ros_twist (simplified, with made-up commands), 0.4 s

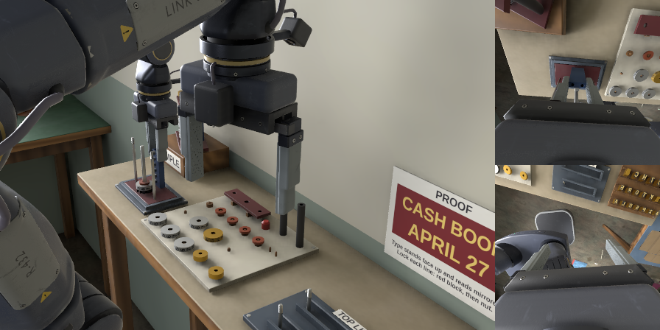R 232 -306 300, 0 0 -100, 0 -100 0, 110. L 588 200 86, -1 0 -100, -32 -95 0, 32. Camera -198 -657 567, 72 56 -41, 62 -79 0

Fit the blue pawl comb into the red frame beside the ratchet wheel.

right_twist: {linear: {x: 0.000, y: 0.000, z: 0.000}, angular: {x: 0.00, y: 0.00, z: 0.00}}
right_gripper: {position: 0.110}
left_twist: {linear: {x: -0.001, y: -0.001, z: -0.008}, angular: {x: 0.00, y: 0.00, z: 0.00}}
left_gripper: {position: 0.045}
